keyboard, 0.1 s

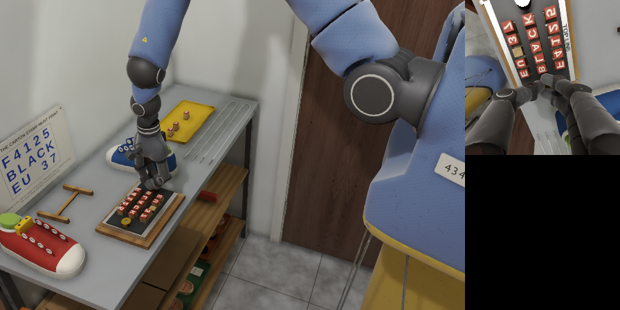R -207 782 896, 0 100 1, -76 -1 65, 0, tips 0 -7 177, 15 6 178, -15 6 178. Base. Camera 1670, 1 60 80, 100 -2 0

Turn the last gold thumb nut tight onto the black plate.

> f1 e9 middle 0 -1 0
